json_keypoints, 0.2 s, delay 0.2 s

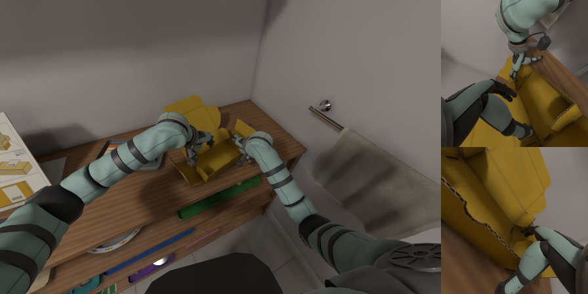R 538 -222 887, 15 -20 -97, 96 26 10, 81, tips 13 -31 89, 18 110 90, 4 111 90. L 497 -49 987, 19 8 -98, -54 84 -4, 61, tips 13 -3 104, 18 -76 105, 3 -76 105. Base. Head -13 43. Camera 114 -19 1419, 65 -17 -74, -23 -97 2
{"right": {"points": [519.7, -198.1, 1003.4, 489.8, -235.0, 882.3, 586.3, -208.4, 892.1], "thumb": [12.9, -31.4, 88.6], "index": [17.9, 109.8, 90.0], "middle": [3.7, 110.7, 90.4]}, "left": {"points": [474.2, -58.8, 1104.4, 475.4, -15.1, 985.5, 519.0, -83.2, 988.5], "thumb": [12.8, -2.6, 104.3], "index": [17.8, -76.0, 105.5], "middle": [3.2, -76.2, 105.2]}, "base": [0.0, 0.0, 0.000], "head": [-0.229, 0.752]}

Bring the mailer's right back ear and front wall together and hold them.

{"right": {"points": [514.5, -202.8, 1023.2, 485.1, -237.7, 901.4, 581.5, -210.9, 911.9], "thumb": [13.0, -31.4, 88.6], "index": [17.8, 109.8, 90.0], "middle": [3.6, 110.6, 90.4]}, "left": {"points": [499.8, -42.5, 1103.5, 496.8, -9.2, 985.1, 525.2, -54.7, 983.8], "thumb": [12.8, -17.4, 104.4], "index": [17.8, -62.2, 105.5], "middle": [3.2, -62.0, 105.3]}}
